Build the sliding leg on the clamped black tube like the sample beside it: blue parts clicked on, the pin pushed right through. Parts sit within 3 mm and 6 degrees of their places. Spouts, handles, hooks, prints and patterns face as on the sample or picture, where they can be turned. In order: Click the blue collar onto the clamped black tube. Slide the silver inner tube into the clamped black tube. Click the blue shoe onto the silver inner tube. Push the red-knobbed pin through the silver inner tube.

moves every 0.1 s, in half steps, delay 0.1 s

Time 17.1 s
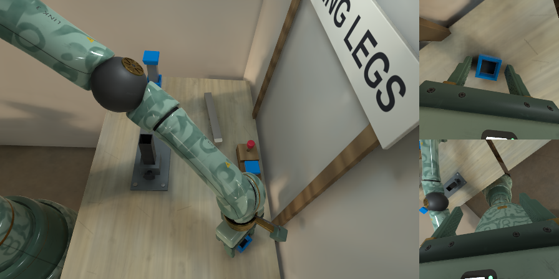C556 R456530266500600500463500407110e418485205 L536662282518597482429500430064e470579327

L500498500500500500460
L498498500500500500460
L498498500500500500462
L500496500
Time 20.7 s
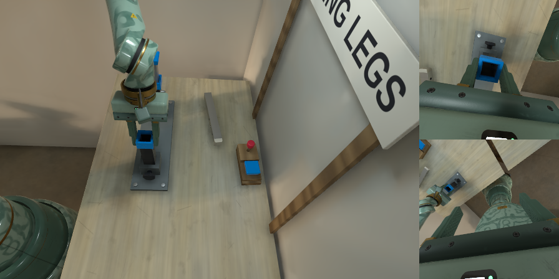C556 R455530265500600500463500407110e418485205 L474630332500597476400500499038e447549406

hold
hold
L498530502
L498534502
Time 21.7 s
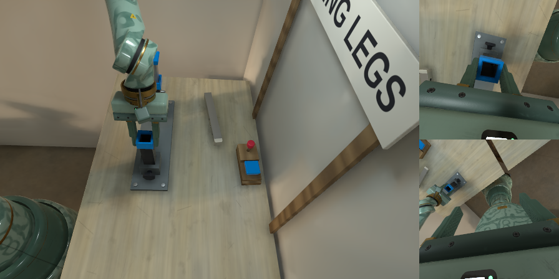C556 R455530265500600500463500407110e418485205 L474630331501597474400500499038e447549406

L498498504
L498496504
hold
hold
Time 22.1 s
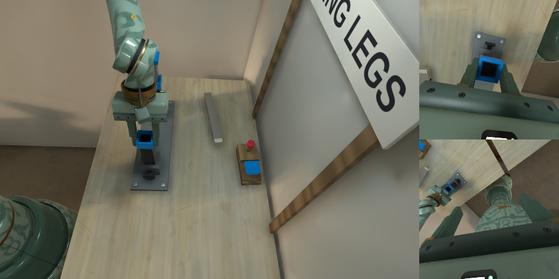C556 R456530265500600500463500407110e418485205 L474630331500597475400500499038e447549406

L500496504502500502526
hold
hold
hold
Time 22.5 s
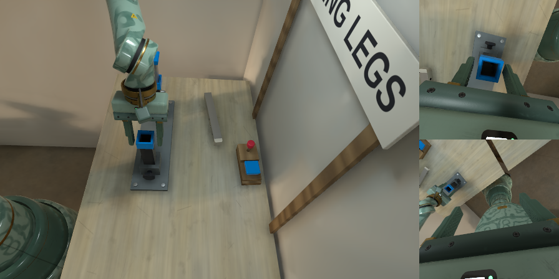C556 R456530266500600500463500407110e418485205 L474630332500597475400500499064e447549406

L500496500
L498480502
L501462508500500500476
L516452527500498500500
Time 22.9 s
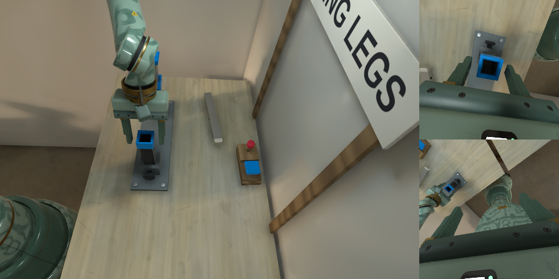C556 R456530266500600500463500407110e418485205 L474628332500597475400499499064e446548407

L530452551500494500500
L544464570500492500500
L551478583500494500500
L557486589498494500500
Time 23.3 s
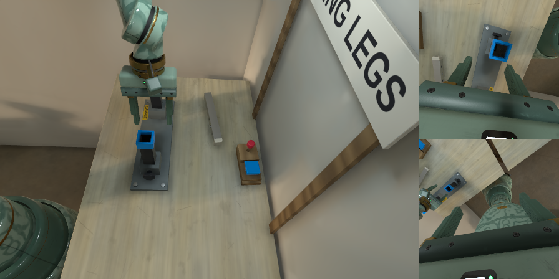C556 R456530266500600500463500407110e418485205 L479619342500597475400499496050e442538411

L557492589498494500500
L557498589500492498500
L555506589502492498500
L553518587502494500500
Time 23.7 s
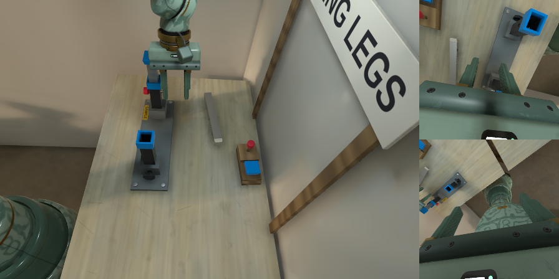C556 R456530266500600500463500407110e418485205 L492617361502597474400499491040e438532412

L549534582500494500500
L546550576500494498500
L542564570500496498500
L537574563502496500500
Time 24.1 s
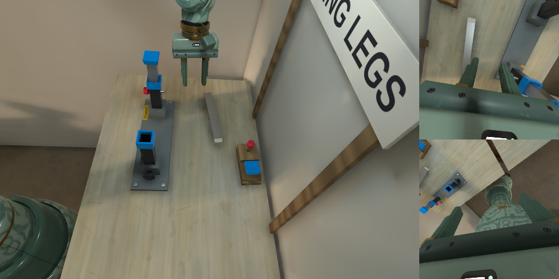C556 R456530266500600500463500407110e418485205 L503624378503597474401500486040e440536411

L533580559
L531584555
L528582549502498498500e537566463
L521566538
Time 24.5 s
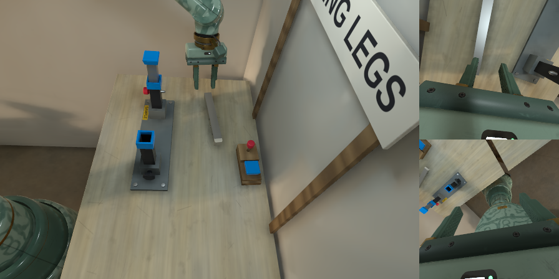C556 R456530266500600500463500407110e418485205 L511640391503596474401499485040e447549406

L516546525
L507526513
L502510502500500500500
hold
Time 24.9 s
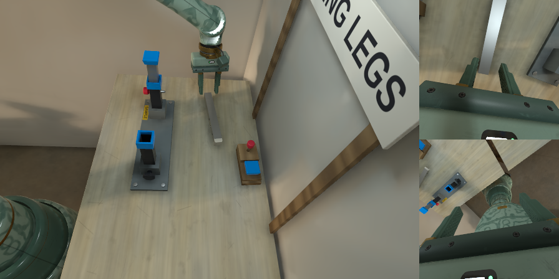C556 R456530266500600500463500407110e418485205 L515650397504597474401500484040e452559400

hold
hold
hold
L500512496500500500497
L503526492500500500496
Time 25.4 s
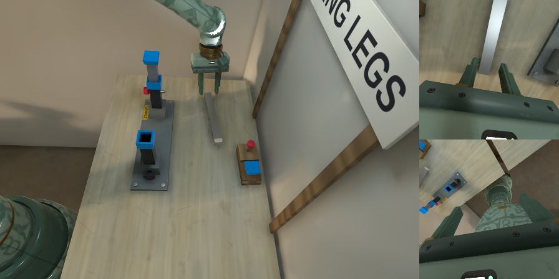C556 R456530266500600500463500407110e418485205 L515651397504597474401500484040e452559400

L505540488
L505548486500502500497
L503544486
L501532490
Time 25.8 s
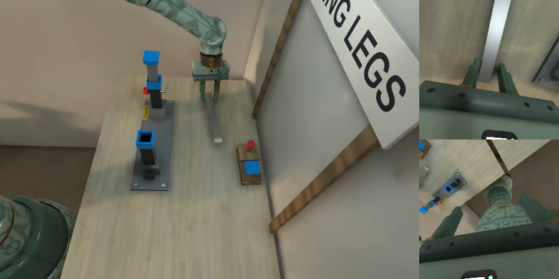C556 R456530266500600500463500407110e418485205 L516658395504596474401500485033e455566394

L500516496
hold
hold
L500498500502500500497
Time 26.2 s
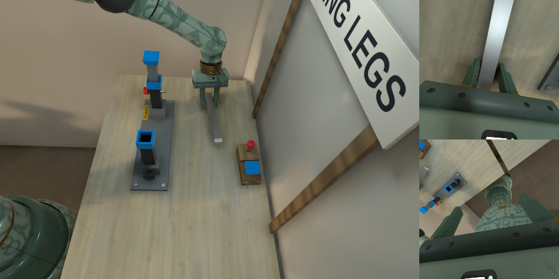C556 R456530266500600500463500407110e418485205 L516663394504596474401500485033e457570390

L500498500502500500496
hold
L498500500500500500497
hold
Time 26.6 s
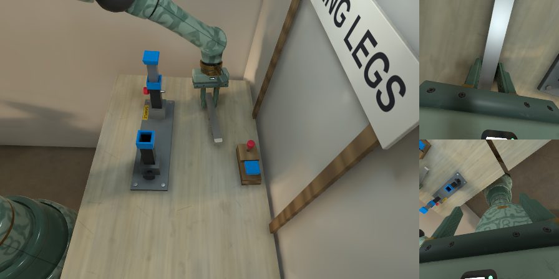C556 R456530266500600500463500407110e418485205 L516663394504597475401500485029e457569390

L498500500500500500497
hold
L500498500
L500496500
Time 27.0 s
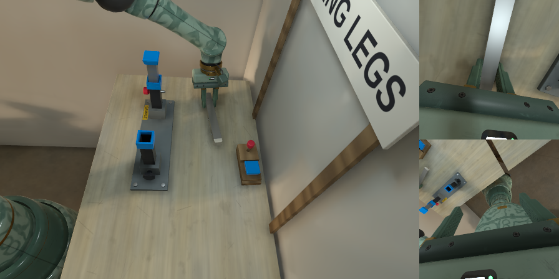C556 R456530266500600500463500407110e418485205 L516663394504597475401500485025e456569390

L502480496
L503458492500500500496
L503438486498500500509
L502428478
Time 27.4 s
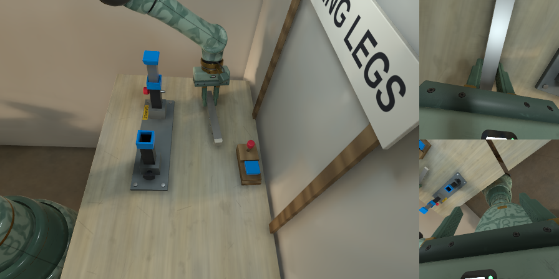C556 R456531266500600500463500407110e418485205 L517659393504597476401500485025e455566394

L505426470498500500500
L505428464
L508430456
L508436449
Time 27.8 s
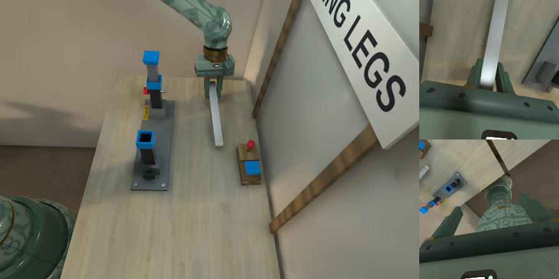C556 R456530266500600500463500407110e418485205 L517644388504597475401500485025e452555401

L509444443
L509450441
L509460447
L506474458
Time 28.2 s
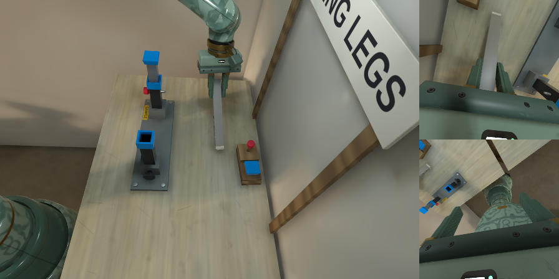C556 R456530266500600500463500407110e418485205 L519632376504597475401500485025e452550403

L504486476
L501492492
hold
hold
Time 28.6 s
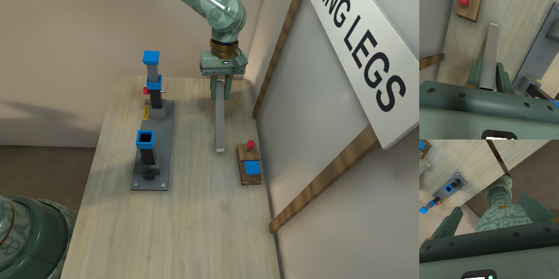C556 R456531266500600500463500407110e418485205 L520629371504597475401500485025e453550402

L500498500500500500490
L498496500
L493484489502500498500
L484468477506502499500
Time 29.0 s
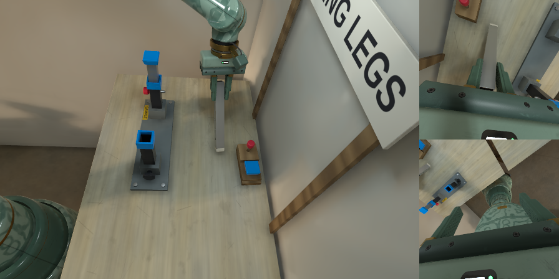C556 R456530266500600500463500407110e418485205 L520628370504597475401500485025e453550402

L470454455510502501500
L457450438514504503500
L452446430516504501500
L452442428516504501500
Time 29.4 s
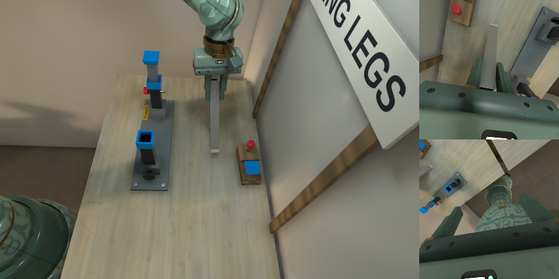C556 R456530266500600500463500407110e418485205 L514621362503598483401501486025e451546404

L452438430518504504500e519490488
L453434434520506504500
L455430438522506502500
L455426442522506502500
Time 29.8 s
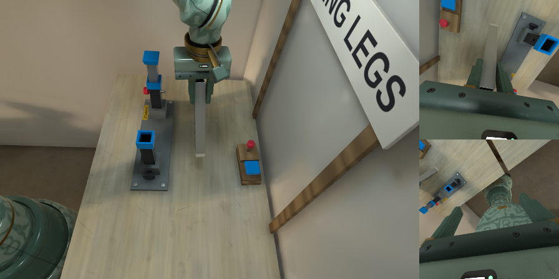C556 R456530266500600500463500407110e418485205 L504608348502600498401501490025e454544402

L456422448524506504500
L454418452524506504500
L449416458524506502500
L441420463524506502500e542440453
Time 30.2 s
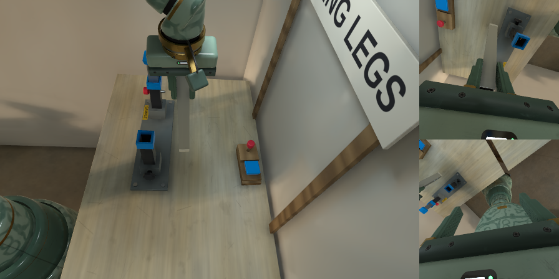C556 R456531266500600500463500407110e418485205 L495592338500599516400501494025e464542394

L428434468524506502500e536422455
L422454475520504502500e526418458
Re500500502 L431478484514502503500e514442471
L447494491508502503500e508468481
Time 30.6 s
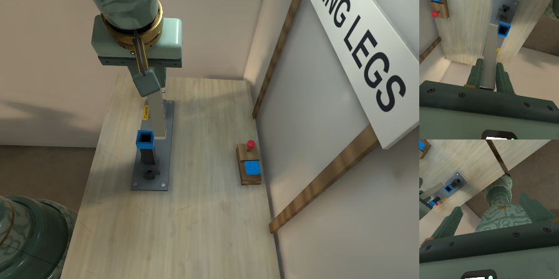C556 R456531266500600500463500407110e418485205 L480579331501595532400502498025e471528385

L470502497
L490500499
hold
hold
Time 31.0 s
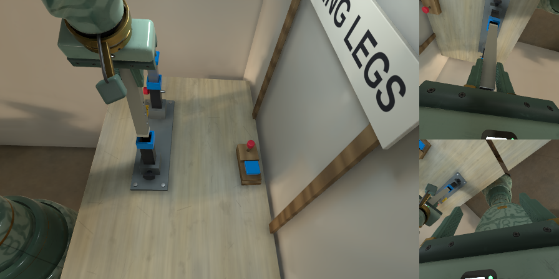C556 R456530266500600500463500407110e418485205 L473579330500594535400501499025e472524383

hold
L498498500
hold
L498498498
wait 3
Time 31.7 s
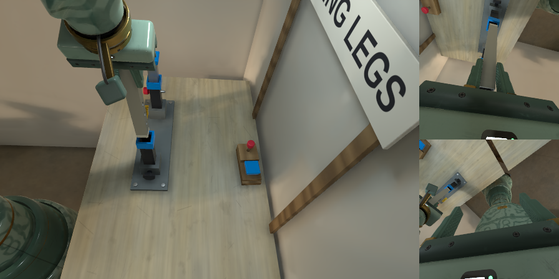C556 R456531266500600500463500407110e418485205 L473579330500594535400500499025e472524382

L499512506502500500500
L501526512
L501532510
L500530504
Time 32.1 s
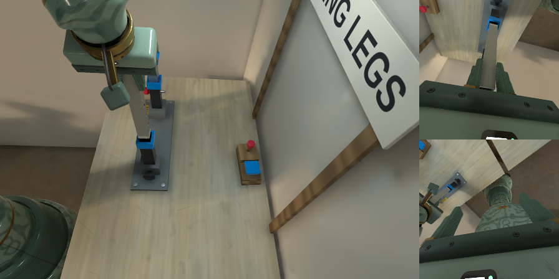C556 R456530266500600500463500407110e418485205 L474583332500593536400500499025e472526383

L498540500
L498554500
L500570500502500500500
L500580500
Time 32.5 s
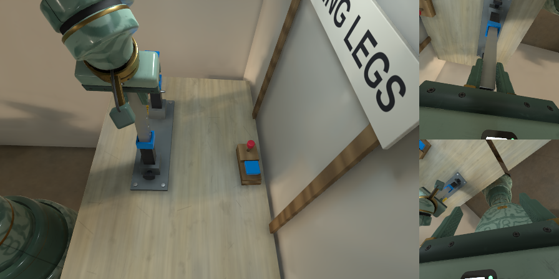C556 R456530266500600500463500407110e418485205 L474593332500593536400500499025e472532383

L500588502
L500588502
L498582502
L498572502
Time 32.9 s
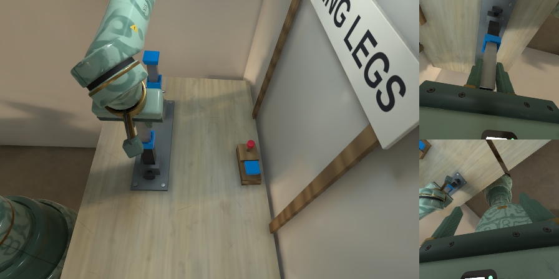C556 R456530266500600500463500407110e418485205 L474612332500593536400500499025e472543382

L498554502
L500534502
L500516502
hold
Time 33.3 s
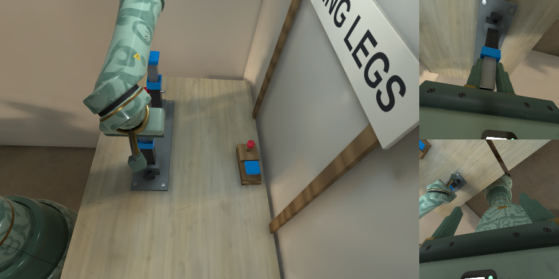C556 R456530265500600500463500407110e418485205 L474621331499593536400500499025e472550381

hold
hold
L499510506500500500527
hold
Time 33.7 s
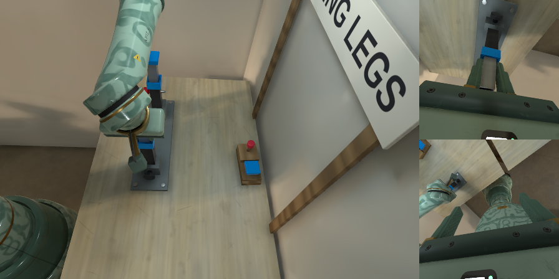C556 R456531265500600500463500407110e418485205 L474621331499593536400500499026e472550380

hold
hold
L499486494
L499468488
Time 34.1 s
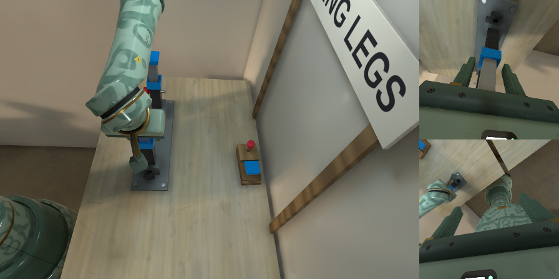C556 R456530266500600500463500407110e418485205 L474623332499593536400500499052e472551381

L500454482498498500500
L502450478498494498497
L504458480497486494500
L509474487491476491500
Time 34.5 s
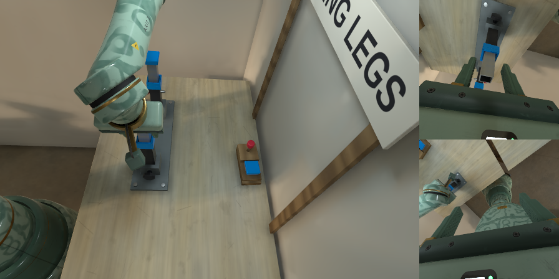C556 R456530266500600500463500407110e418485205 L474613328500594535400501496049e474546379

L515490491489468489500
L521498494489466487500
L527504494489466487500
L529508494487468487500
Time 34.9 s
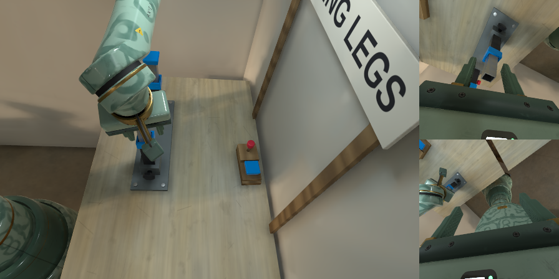C556 R456530266500600500463500407110e418485205 L478611326501596528404509473049e473544381

L532510497487468487500
L534512499487468487500
L536514497489468487500
L540516497489468487500
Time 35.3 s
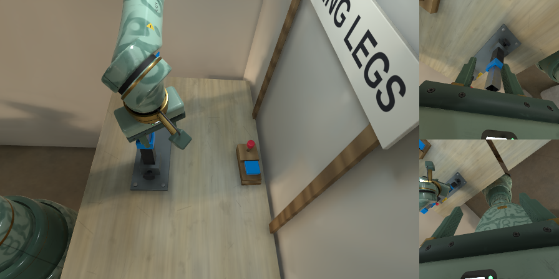C556 R456530266500600500463500407110e418485205 L485614325504598520415514450049e471545384

L544518500487468487500
L544522502487468487500
L548522502489468485500
L550526502489468485500
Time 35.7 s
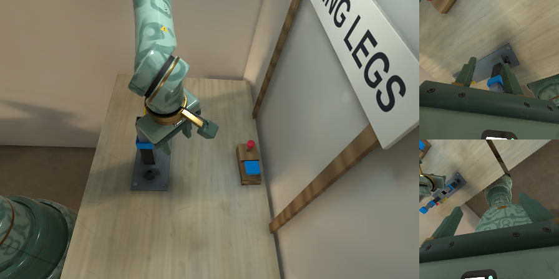C556 R456530266500600500463500407110e418485205 L494618325509599513431516430049e470547385

L552526502487468487500
L556528505487468487500
L560530507487468485500
L560534507489468485500
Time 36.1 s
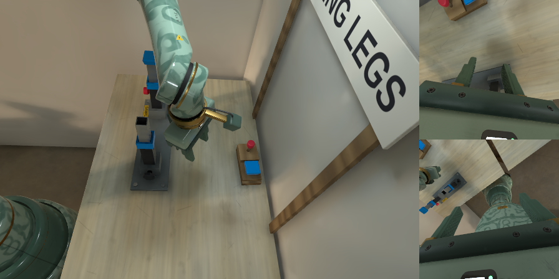C556 R456530266500600500463500407110e418485205 L506624326516598507451515414049e469550385

L564536507489466487500
L565536510487468487500
L567538510487468485500
L571540512487468485500
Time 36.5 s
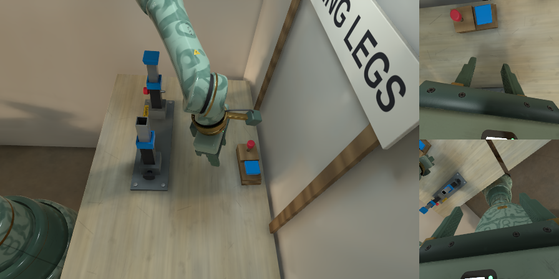C556 R456530266500600500463500407110e418485205 L520632328524597504475510404049e470554383

L569540512489468487500
L567542512489468487500
L559536509489472487500
L544526508493478489500
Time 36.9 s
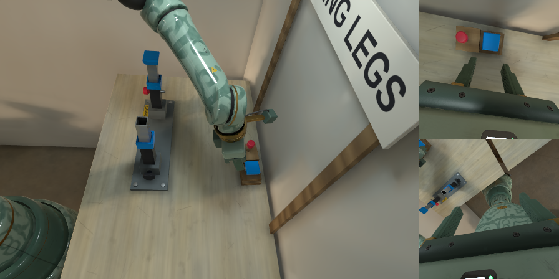C556 R456530266500600500463500407110e418485205 L535641330532595503499503400049e472560377

L526514506497486494500
L510506501
L502500500498500498500
hold
